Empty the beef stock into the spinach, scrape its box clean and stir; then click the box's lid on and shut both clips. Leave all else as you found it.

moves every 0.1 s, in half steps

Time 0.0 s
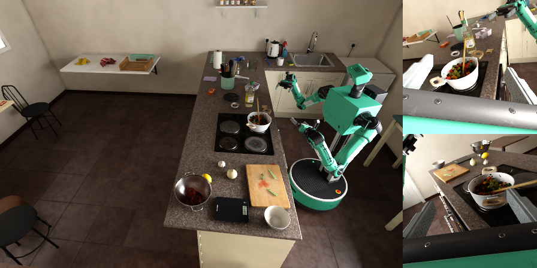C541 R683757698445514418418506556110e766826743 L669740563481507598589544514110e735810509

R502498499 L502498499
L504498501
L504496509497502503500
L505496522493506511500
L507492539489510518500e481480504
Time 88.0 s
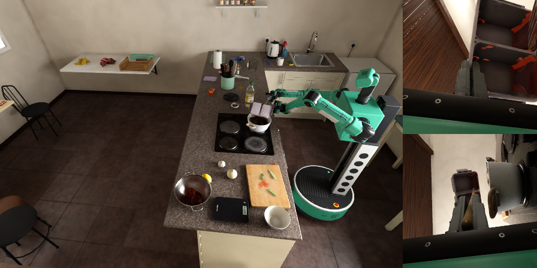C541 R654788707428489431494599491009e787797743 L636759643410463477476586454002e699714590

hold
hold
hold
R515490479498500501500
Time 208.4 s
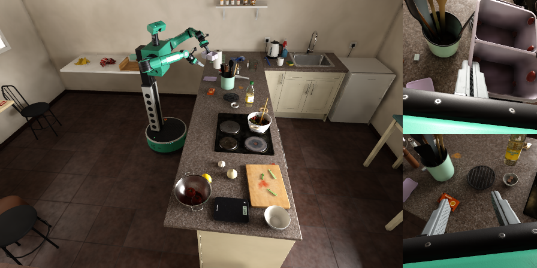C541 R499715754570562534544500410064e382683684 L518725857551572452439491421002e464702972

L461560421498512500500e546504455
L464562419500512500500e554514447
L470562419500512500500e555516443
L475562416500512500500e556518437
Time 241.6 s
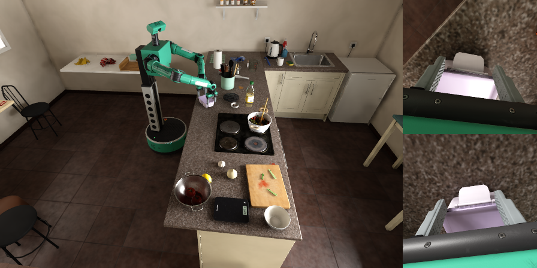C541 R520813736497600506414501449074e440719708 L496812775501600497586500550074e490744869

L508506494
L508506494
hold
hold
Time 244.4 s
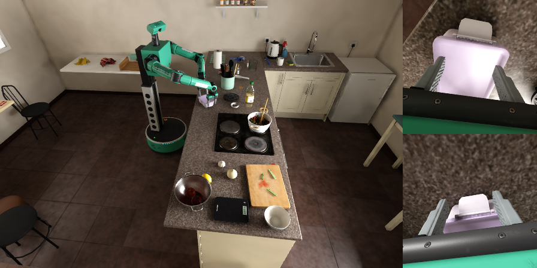C541 R521815732495599510413500451069e440720708 L502806764512597477587501548074e490743870

R497534503523500514500 L521520466486500490500e491512486
R492528515522500511500 L507526487
R490516514513500507500 L500518500
L497512503498500500500
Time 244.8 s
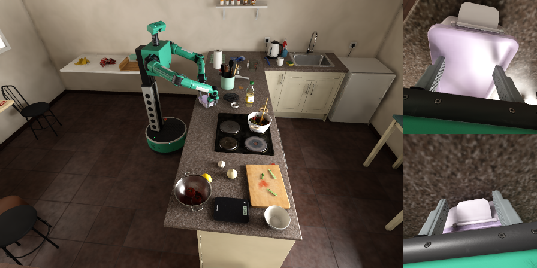C541 R520820734487597523413500451069e442729711 L504808760515595473587500548074e489745868

R500498502
hold
hold
hold
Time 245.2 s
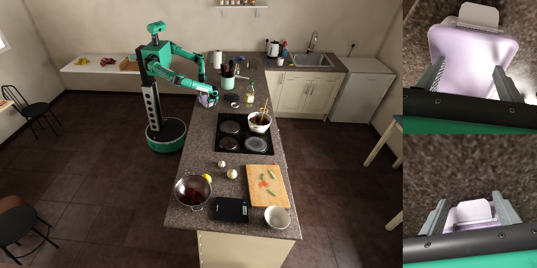C541 R521820734487597523413500451069e442729711 L504808760515595472587500549074e489745868

hold
R497498505500500500497
R494498507500500500496
R497498505500500500497
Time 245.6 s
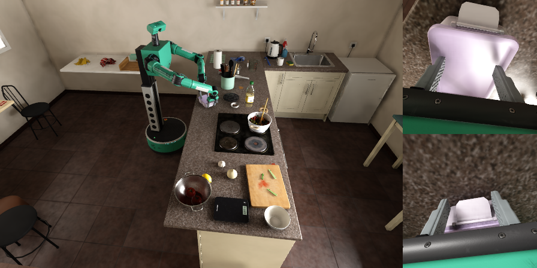C541 R520820735487597523413500451062e442729711 L504808760515595472587500549074e489745868

hold
R500498502500500500497
hold
R498498501500500500497
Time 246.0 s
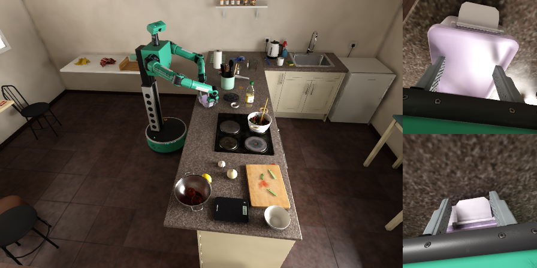C541 R520820735487597523413500451057e442729711 L504808760515595472587500549074e489745868

hold
R500498502500500500497
hold
R500498502500500500497
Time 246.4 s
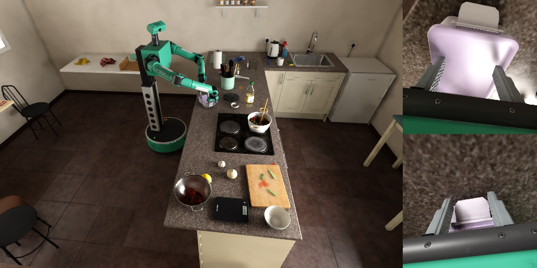C541 R520820734487597523413500451052e442729710 L504808760515595472587500549074e489745868

hold
R501496502
R505492495497500497500
R509484488495500497500
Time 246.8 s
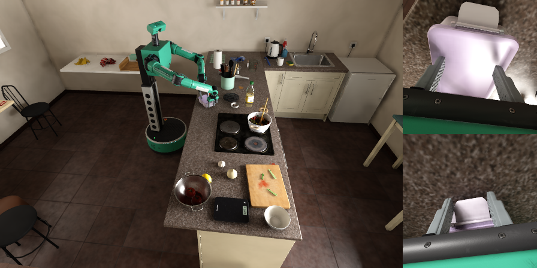C541 R521820734488597521413500450052e442729710 L504808760515595472587500549074e489745868

R510478486493500496500
R507474489493500496500
R503472495495500497500
R500470498495502497500
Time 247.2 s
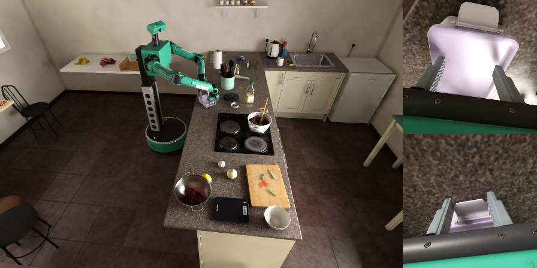C541 R522815731490598517413500450052e442725710 L504808760515595473587500549074e489745868

R499472504495502497500
R496474507495500497500
hold
hold
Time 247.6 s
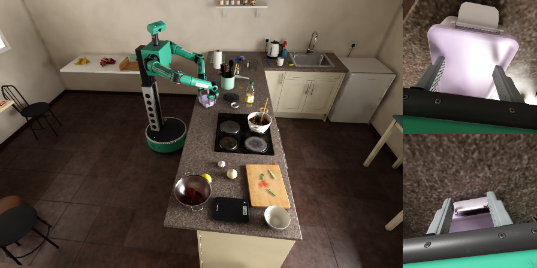C541 R522811732493599514413500450052e440721708 L504808760515595472587500549074e489745868

hold
hold
hold
hold
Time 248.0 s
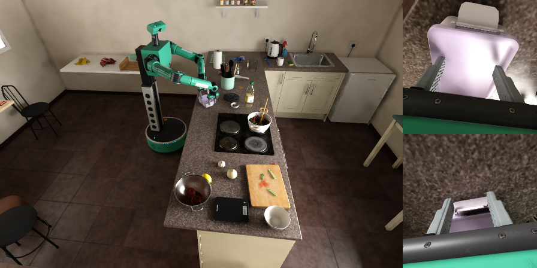C541 R522811732492599514413500451052e440721708 L504808760515595472587500549074e489745868

hold
hold
R500496502500500500510
R500496498498500500500
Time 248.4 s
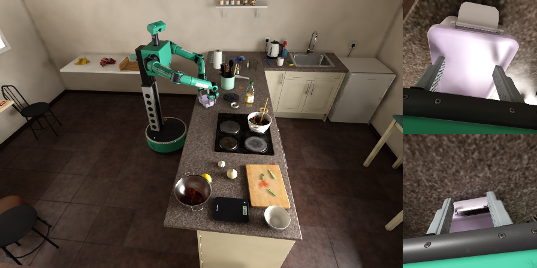C541 R522811732492599514413500450061e440721708 L504808760515595472587500549074e489745868

R508490485491500496500
R515488473485500492500e506484508
R513490479487500493500
hold
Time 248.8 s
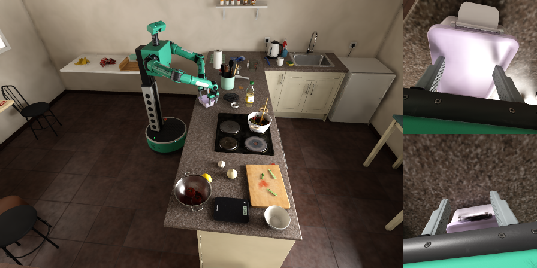C541 R524810727496600506413500450062e441718708 L504808760515595472587500549074e489745868

hold
R498496501500500500464
hold
hold
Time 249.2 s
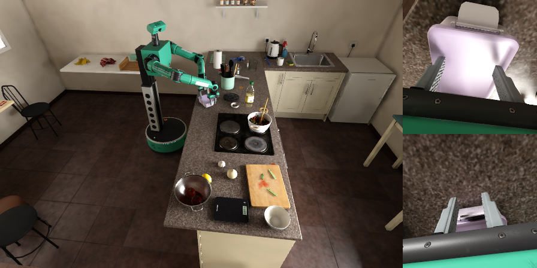C541 R524810727496600506413500450027e441718708 L504808760515595472587500549074e489745868

R500498502
R499498504
R489492518
R479484534
